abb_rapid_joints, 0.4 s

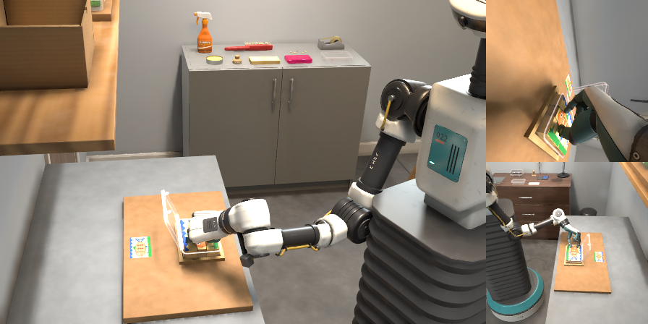R joints 16 1 88 -48 -78 7, 474 -382 61, -25 -63 -73, 92 -38 2, 14, tips 15 27 124, 15 67 126, 6 44 67, -10 41 59, -22 40 54. Torso joints 395. Base. Camera 1057 676 952, -49 -73 -48, -84 54 4
MoveAbsJ [16.1,0.7,88.3,-48.4,-77.7,7.2], vmax, fine, tool0;
g_MoveTo 14.3;
Set_thumb [14.6,26.5,124.2];
Set_index [15.5,67.2,125.6];
Set_middle [6.4,44.5,66.8];
Set_ring [-10.0,41.0,59.3];
Set_little [-21.7,40.4,53.9];
Set_torso [395.3];
Set_base [0.0,0.0,0.0];

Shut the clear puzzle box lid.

MoveAbsJ [16.7,0.9,89.8,-47.7,-78.9,5.7], vmax, fine, tool0;
g_MoveTo 17.3;
Set_thumb [14.8,24.4,124.3];
Set_index [15.3,69.0,125.7];
Set_middle [6.3,44.5,66.7];
Set_ring [-10.1,41.3,59.1];
Set_little [-21.3,40.4,53.8];
Set_base [0.2,0.0,0.0];
